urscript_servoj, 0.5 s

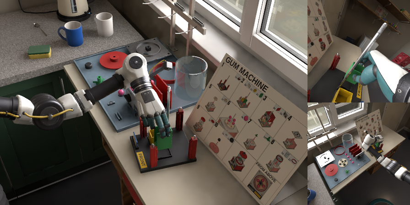R joints 52 33 45 -38 -103 98, 436 -671 127, -9 -36 -93, -63 -70 34, 31, tips 16 23 124, 24 69 125, 6 69 125, -10 43 56, -22 42 50. Torso joints 362. Base. Camera -272 -1088 969, 63 40 -66, 54 -84 0
servoj([0.9118, 0.5699, 0.7795, -0.6694, -1.7991, 1.7166])
rq_move(173)
set_thumb([0.016, 0.023, 0.124])
set_index([0.024, 0.069, 0.125])
set_middle([0.006, 0.069, 0.125])
set_ring([-0.010, 0.043, 0.056])
set_little([-0.022, 0.042, 0.050])
set_torso([0.362])
set_base([0.000, 0.000, 0.0000])

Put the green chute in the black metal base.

servoj([0.8888, 0.5562, 0.7430, -0.6575, -1.7642, 1.7661])
rq_move(212)
set_thumb([0.017, 0.043, 0.119])
set_index([0.023, 0.059, 0.122])
set_middle([0.006, 0.061, 0.122])
set_little([-0.022, 0.042, 0.051])
set_base([0.000, 0.000, 0.0002])
